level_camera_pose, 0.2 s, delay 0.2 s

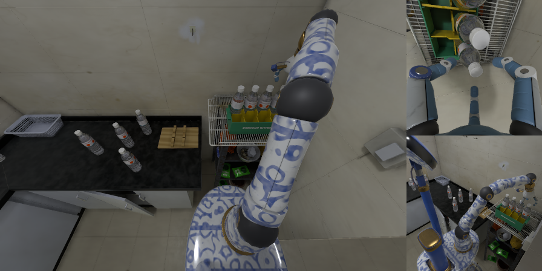R 387 355 586, 13 95 29, 42 -31 85, 76, tips 0 -45 146, 40 23 147, -40 23 146. Base. Head 0 52. Camera 850, 0 78 62, 100 0 0
R597589396513595529542469585076t500500500i500500500m500500500 B500500500 E500500

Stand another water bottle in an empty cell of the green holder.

R575585388509595530532469590076 E499500
